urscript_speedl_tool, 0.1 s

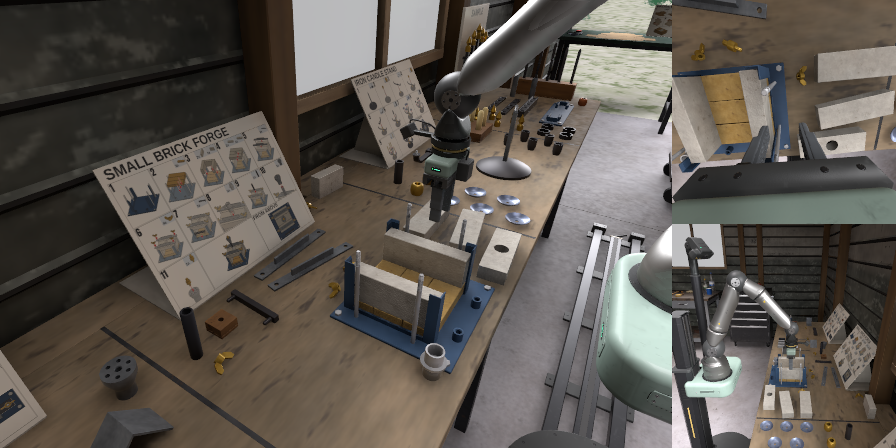R 207 407 727, 0 100 -1, 55 1 83, 42. Base. Camera 556, 0 52 86, 100 0 0

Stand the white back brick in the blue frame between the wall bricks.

speedl(in_tool([0.000, 0.000, 0.000, 0.00, 0.00, 0.00]), a=5)
rq_move(159)
set_base([-0.010, -0.229, 0.00])
